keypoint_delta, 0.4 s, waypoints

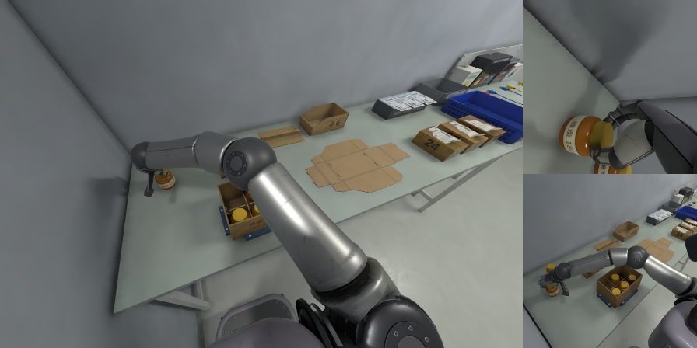R -355 463 398, 12 91 41, -96 0 28, 35, tips 12 16 104, 20 63 105, 5 64 105, -8 34 55. Base. Camera 1355, 0 76 65, 100 0 0

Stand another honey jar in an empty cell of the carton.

R500473500484500504515500495t503530491i498485497m500485495r500500496
